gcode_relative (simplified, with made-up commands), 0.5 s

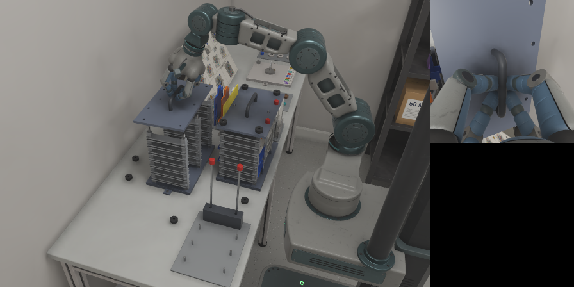R 580 -115 316, 36 -1 -93, 67 -70 26, 14, tips 0 -16 156, 16 0 157, 0 16 157, -17 0 157. Base. Camera 135 866 951, 24 -75 -62, -95 -31 1

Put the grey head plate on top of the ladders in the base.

G91 G1 X-3.7 Y-14.0 Z-19.7 A0.4 B0.8 C0.2 S0.3
